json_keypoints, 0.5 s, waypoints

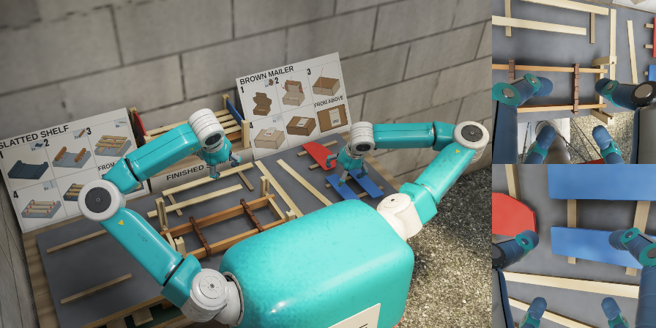R 387 -351 122, 37 -7 -93, -64 70 -31, 86, tips 0 -50 123, 49 0 123, 0 49 123, -49 0 123. L 387 77 334, 36 -30 -88, 65 -59 47, 56, tips 0 35 123, 35 0 123, 0 -35 123, -35 0 123. Base. Camera -638 501 1293, 68 -33 -66, -45 -89 -2
{"right": {"points": [343.0, -342.2, 233.7, 420.9, -388.2, 138.8, 353.3, -313.9, 106.1], "thumb": [0.0, -49.6, 123.0], "index": [49.2, 0.0, 123.0], "middle": [0.0, 49.5, 122.8], "ring": [-49.3, 0.0, 122.9]}, "left": {"points": [343.3, 112.4, 440.4, 411.7, 54.1, 352.1, 361.7, 99.6, 316.5], "thumb": [0.0, 34.7, 122.9], "index": [34.7, 0.0, 123.3], "middle": [0.0, -35.1, 123.0], "ring": [-34.9, 0.0, 122.8]}, "base": [0.0, 0.0, 0.000]}

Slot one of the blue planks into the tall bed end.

{"right": {"points": [418.2, -354.4, 180.0, 457.4, -392.8, 60.8, 382.2, -317.3, 59.3], "thumb": [0.0, -50.2, 122.9], "index": [48.9, 0.0, 122.9], "middle": [0.0, 49.8, 122.8], "ring": [-50.0, 0.0, 122.6]}, "left": {"points": [343.3, 112.6, 440.2, 411.8, 54.2, 352.1, 361.6, 99.8, 316.3], "thumb": [0.0, 34.8, 122.9], "index": [34.1, 0.0, 123.2], "middle": [0.0, -35.3, 122.9], "ring": [-34.6, 0.0, 122.7]}}
